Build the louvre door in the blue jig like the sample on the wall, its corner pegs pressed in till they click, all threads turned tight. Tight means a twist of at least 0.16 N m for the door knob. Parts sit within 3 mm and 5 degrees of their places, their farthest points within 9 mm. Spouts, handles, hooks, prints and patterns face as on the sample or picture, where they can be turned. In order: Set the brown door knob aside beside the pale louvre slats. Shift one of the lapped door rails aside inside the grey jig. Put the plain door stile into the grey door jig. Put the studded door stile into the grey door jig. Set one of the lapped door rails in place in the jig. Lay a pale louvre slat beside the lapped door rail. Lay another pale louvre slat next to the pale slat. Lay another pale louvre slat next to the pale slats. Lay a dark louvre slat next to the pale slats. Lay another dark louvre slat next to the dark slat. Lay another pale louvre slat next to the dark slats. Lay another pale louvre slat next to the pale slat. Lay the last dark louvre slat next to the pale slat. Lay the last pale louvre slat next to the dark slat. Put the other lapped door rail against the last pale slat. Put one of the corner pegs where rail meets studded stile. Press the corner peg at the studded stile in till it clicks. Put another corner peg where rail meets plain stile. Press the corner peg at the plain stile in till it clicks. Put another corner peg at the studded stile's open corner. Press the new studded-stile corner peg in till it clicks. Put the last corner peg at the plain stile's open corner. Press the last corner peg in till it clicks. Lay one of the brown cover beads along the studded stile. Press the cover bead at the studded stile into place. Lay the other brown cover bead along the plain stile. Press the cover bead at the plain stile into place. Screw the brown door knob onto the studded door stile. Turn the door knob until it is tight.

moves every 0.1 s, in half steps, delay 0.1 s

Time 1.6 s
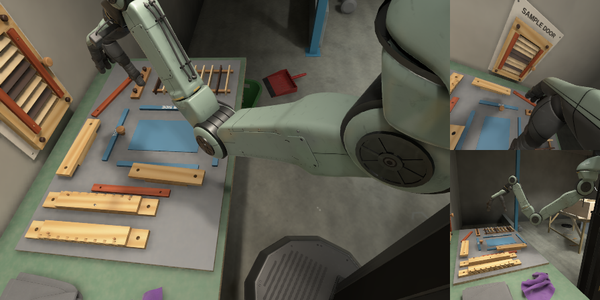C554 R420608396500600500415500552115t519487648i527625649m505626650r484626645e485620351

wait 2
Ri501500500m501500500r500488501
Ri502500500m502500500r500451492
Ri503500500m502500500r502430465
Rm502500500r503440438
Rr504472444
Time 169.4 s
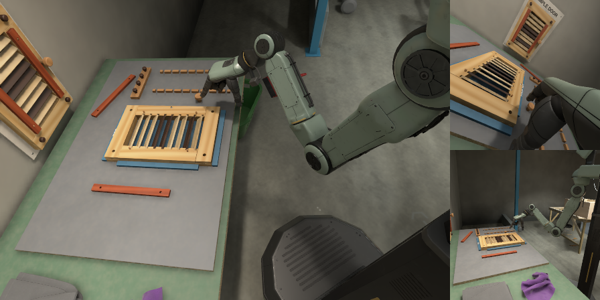C554 R483663433483598503406483531080t520487647i520620650m507553590r487548580e557659365

B532498436
B532498438
B531498440
B529498442
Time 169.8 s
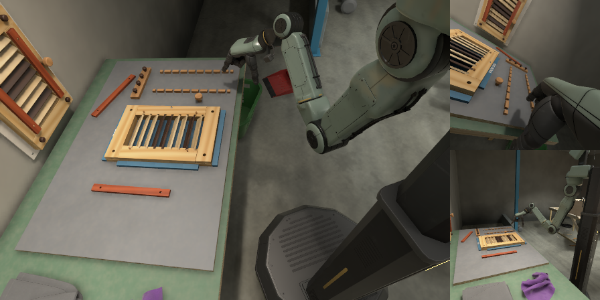C554 R502663463484598506414483549080t520487647i520620650m507553590r487548580e562659382

B526498447
B524499454
B520499461
B516499468
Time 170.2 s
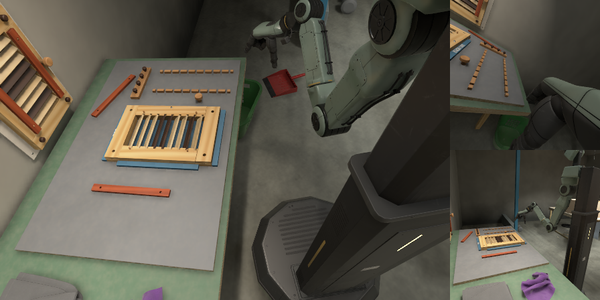C554 R521663484485598509423483561080t520487647i520620650m507553590r487548580e567659394

R499498499 B511499476
R497498497 B506500487
hold
hold
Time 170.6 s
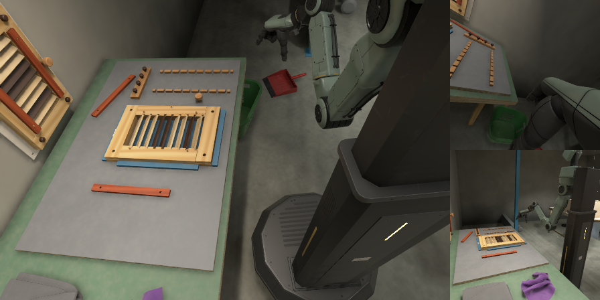C554 R529663491485598510427483566080t520487647i520620650m507553590r487548580e569659398

hold
R500500500500498500500
hold
hold
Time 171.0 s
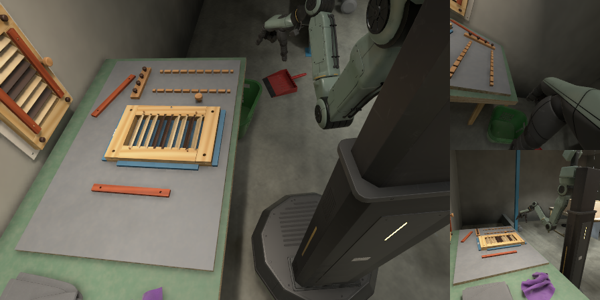C554 R529663491485598510426483565080t520487647i520620650m507553590r487548580e569659398

hold
hold
hold
R478488496t500507501i500499500
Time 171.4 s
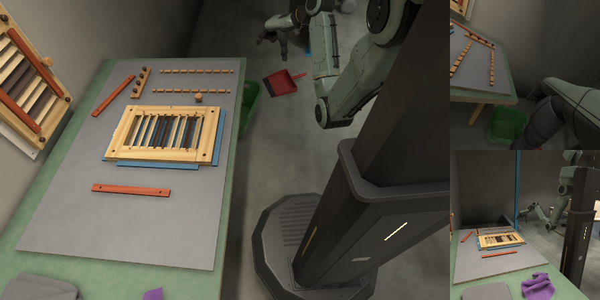C554 R529663491485598510426483565080t520487647i520620650m507553590r487548580e569659398

R452478489t500510501i500495500
R422482482500498497500t500512501i500493500
R396490477t500511500i500495498
R385496474497498497500t500511500
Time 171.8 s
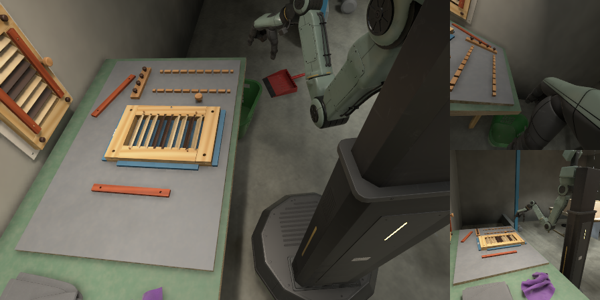C554 R513659487487599509426484565062t520500649i520610651m507553590r487548580e564658399

R384500475t499511500i499496499
R382500474499498499500t499511500i499494500
R382498474t500511500i500491500
R382500474500498500500t500510500i500489500
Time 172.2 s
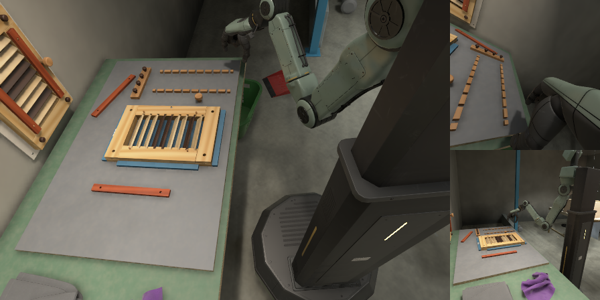C554 R488659481489599507425487564045t519514649i519603650m507553590r487548580e553656400

R382500474499498499500t500509500i500489500
R382500474499498499500t500509500i500489500
R382498474500498500500t500509500i500489500
R384498475500498500500t500509500i500489500
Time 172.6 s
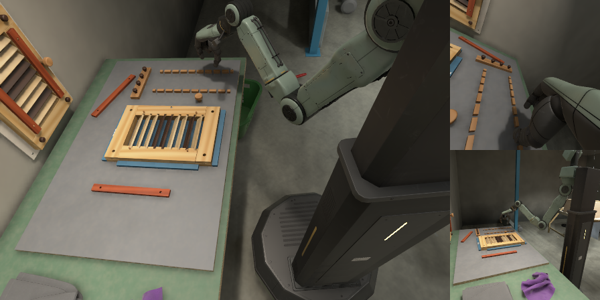C554 R461659475491599506423489563027t519525649i520590650m507552589r487548580e540652402

R384498475500498500500t500501500i500496500
R382500474499498499500t501505499i501493499m500500499r500500499
R381500475499498499500t501500500i500498500m501500500r499500500
R382498477500498500500t500504500i500496500r499500500
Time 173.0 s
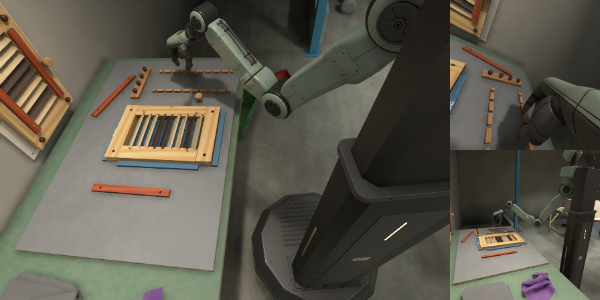C554 R435659470493600505422492562018t520530648i520582650m508552589r486548579e525644403

R384498475500498500500t500503500i500497500m500500501r500500501
R384500475500498500500t500509498i501491498m500500499r501500499
R385500477500498500500t499500500i500499500m499500500r501500500
R396508477500498500500t500502500i500498500
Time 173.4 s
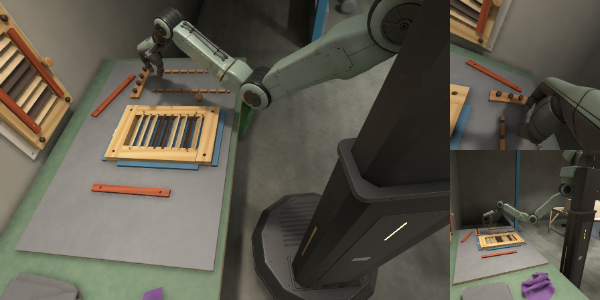C554 R410659464495600504421493561010t520536648i521577649m508552589r487548579e509632404

R409514480500498500500t501509498i501491498m500500498r500500498
R429524486t500501500i500499500m500500501r499500500
R454534493t500497501i500504501r500500501
R477532499i499507502
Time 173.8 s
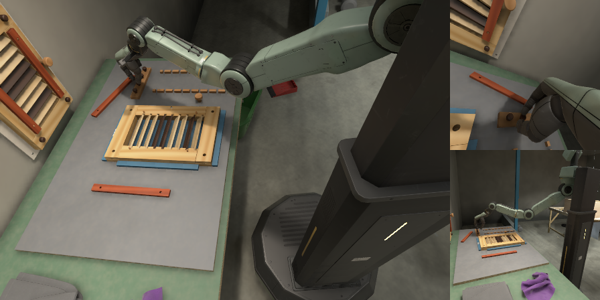C554 R394665460496600504420494560008t520537648i521576649m508552589r486548579e498621404

R494516503
hold
R504502502500500500500
R501500501
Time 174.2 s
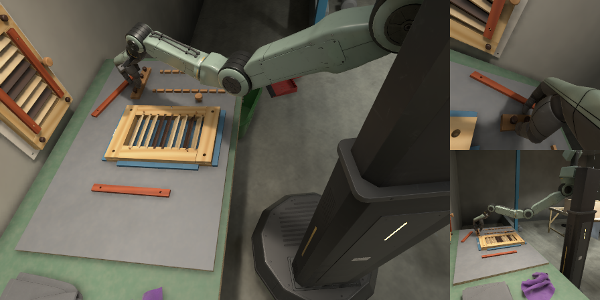C554 R393667460495600504420494560013t520534649i521579650m508552590r487548580e498621404

hold
hold
R496512493500498500500
R492522485
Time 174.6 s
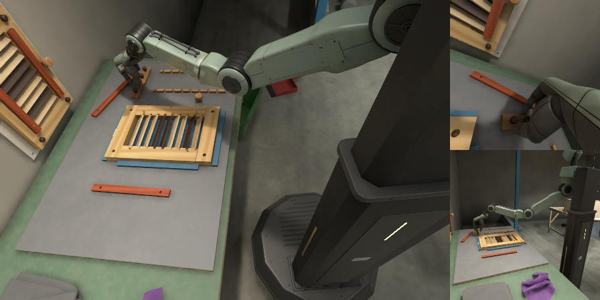C554 R392668460495600504420494560013t520534649i521579650m508552590r487548580e498621403

R494528487500498500500
R496528496
R500518500
hold
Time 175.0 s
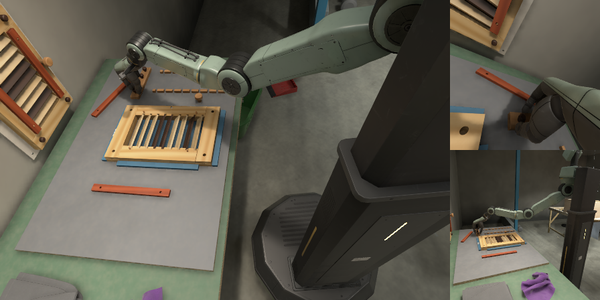C554 R391673458495600504420494559013t520534649i521579650m508552590r487548580e498621403

hold
hold
Rt500503500i500498500
Rt500506500i500495500
Rt500506500i500495500
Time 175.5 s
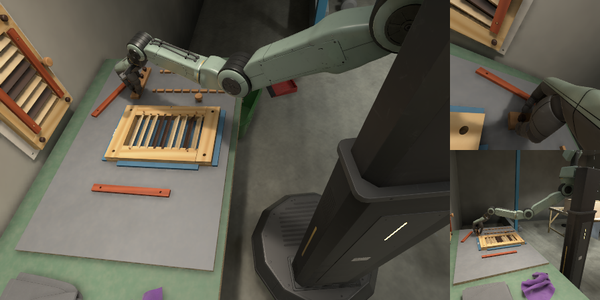C554 R391673458495600504420494559010t520536649i521577650m508552590r487548580e498621403

Rt500505500i501494500
Rt500500499i501494500
Rt500499500i500496500
Rt500505498i500496498m500500499r500500499
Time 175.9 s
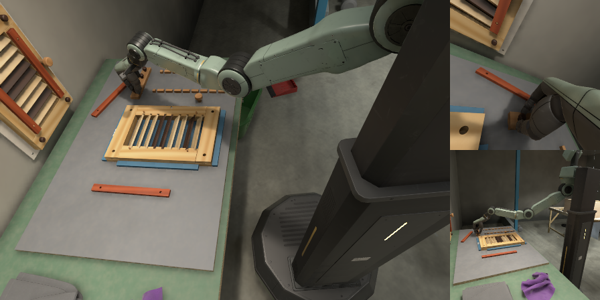C554 R391673458495600504420494559006t519537649i521572651m508552590r487548580e498621403

Rt501512497i501493497m500500496r500500497
R501496499t502515496i502491496r500500496
R500474500m500500496
R503450500t501511497i501490497m500500496r500500496
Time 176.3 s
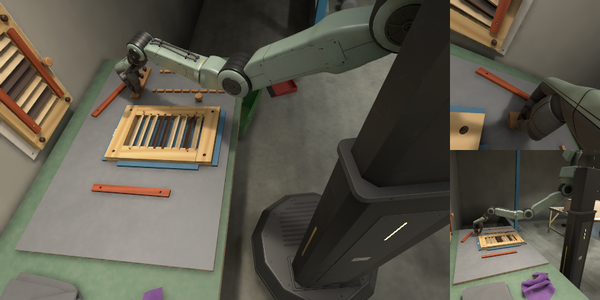C554 R391671458495600504420494559003t520540648i522572650m508552586r487548576e498621403

R519436491500496500500i501489497m500500496
R538438482500492500500m500500496r500500497
R552450477500490500500m500500496r500501497
R565470471499488499500
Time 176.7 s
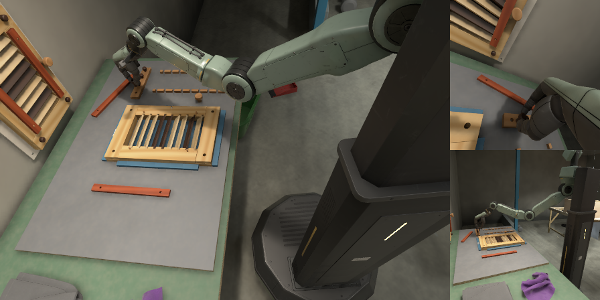C554 R398658455494600504417493555003t519540648i521572650m508553581r487549572e502627401

R575486467499486499500m500500496r500501497
R584494462499484499500
R594498458499482499500m500501497r500501497
R602500454497480497500
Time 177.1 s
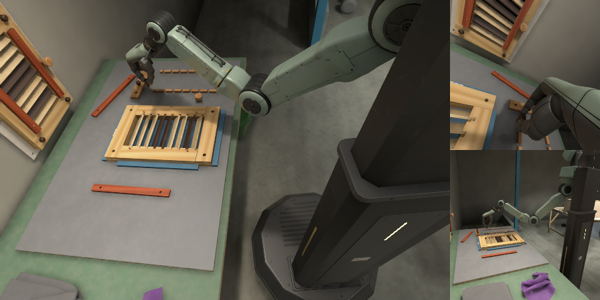C554 R416655447493600504411492545003t519540648i521572650m508553577r487550569e515641397

R606498453497480497500
R610498452497480497500t502511497r499501499
R610500449497478497500
R610500449497478497500
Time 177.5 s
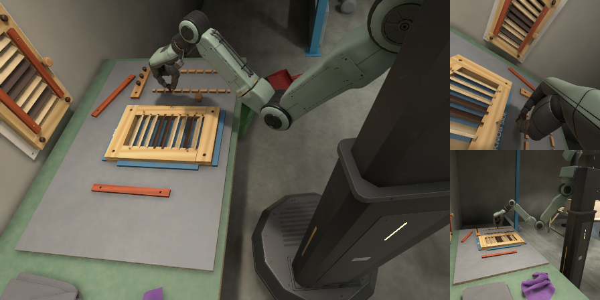C554 R440655436493600502405493531004t520540648i521572650m508554576r486551568e531652392

R610498452500480497500
R609502453500480497500
R606512453497480497500
R587526459497482497500
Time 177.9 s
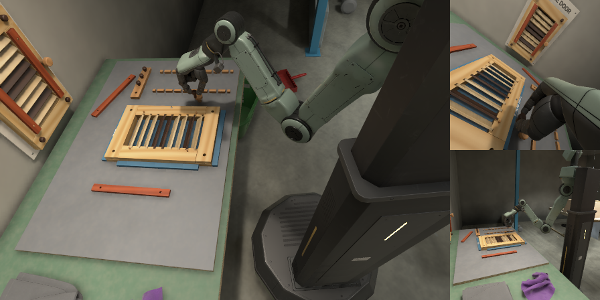C554 R464655425493600502402492517004t520540648i521572650m508554576r486551567e547659385

R557538473497488497500
R529536487
Rt501509498i501491498
Rt501506499i501495499
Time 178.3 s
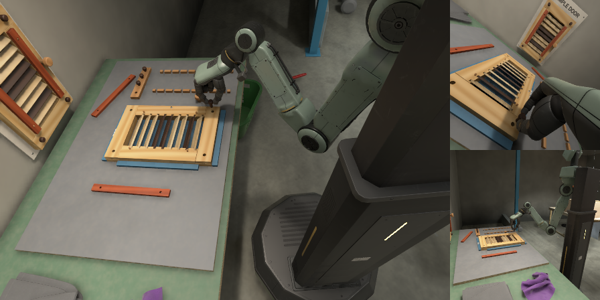C554 R472661422493600501401493511004t520540648i521572650m508554576r486551567e555662380

R500500500t501504499i501496499m500500501r500500501
Rm500500502r500499502
Rm500500503
R500502500r501499502
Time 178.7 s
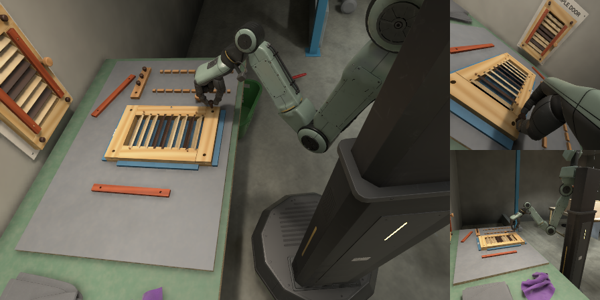C554 R472661421494600501401494511004t520540649i522573650m508554578r486551569e555662380

R500508503499498499500
R500516503497498500500
R500518503497500500500
R500516500
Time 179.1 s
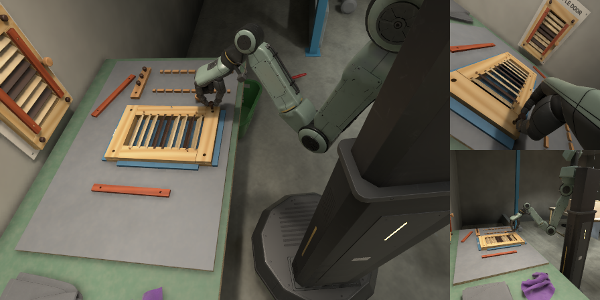C554 R471664422494600499401494511004t520540649i522573650m508554579r487550570e555662380

R501512499
R500510500
R500508500
R500508500
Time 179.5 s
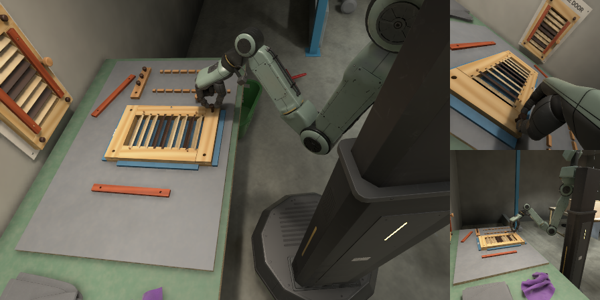C554 R472666422494600499401495511004t520540649i522573650m508554579r487550570e557662379

hold
hold
hold
Rt500503499i500497499
Rt500501500i500499500
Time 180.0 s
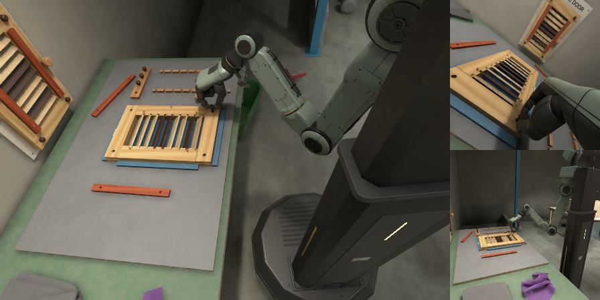C554 R472667422494600499401494511005t520540649i522573650m508554579r487550570e557663378

Rt500499500i500501500
hold
Rt500499500i500501500
Rt500499500i500501500
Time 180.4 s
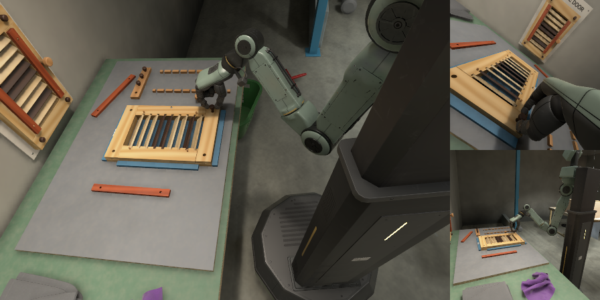C554 R472667422494600499401494511007t520538649i521574650m508554579r487550570e557663378

Rt500495500i499505500
Rt500495500m500498504r500499504
Rm500499506r500499506
Rm500501505r500499507
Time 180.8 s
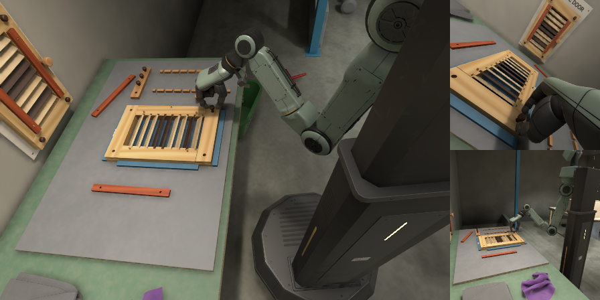C554 R472667422494600499401495511013t519533649i521579651m508552583r487549574e557663378

Rm500501504r500499505
Rr500499503
R501492499m500500503r500500502
R504474499
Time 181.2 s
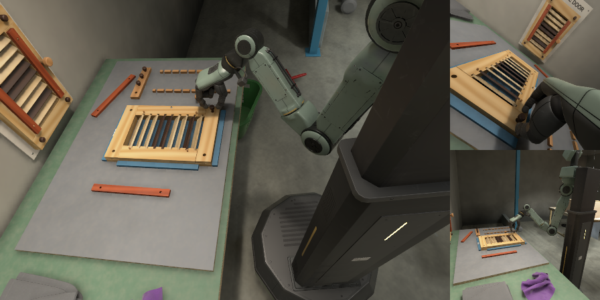C554 R472666422494600499401495511014t519533649i521579651m508553587r487548579e557662378

R511468498500500497500m500500502
R526480496500500492500m500500502
R530496495501500489500m500499502
hold
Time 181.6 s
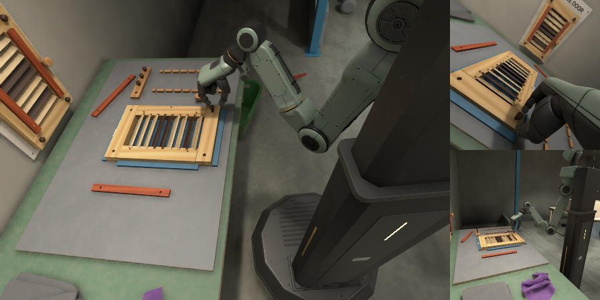C554 R476662421499600500401499511014t519533649i521579651m508553589r487549579e555662380

hold
R500500500
hold
R500500500
R501504499
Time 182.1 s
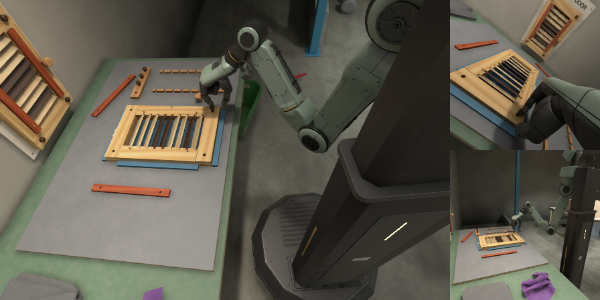C554 R477662421500600499401500511014t519533649i521579651m508552590r487549579e555662380

R501510499
R503514497
R504518496
R503522497
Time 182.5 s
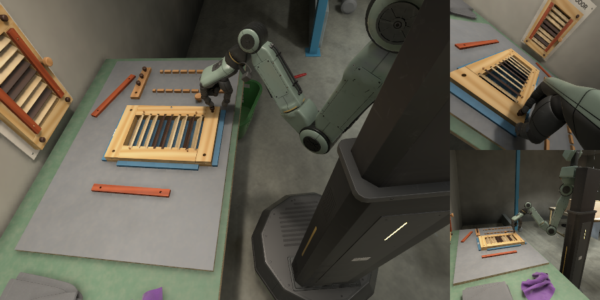C554 R477664420500600499401500511013t519533649i521579650m508552590r487549579e557663378

R500526500501500499500
R501532501
R503536500i499502500
R506534497
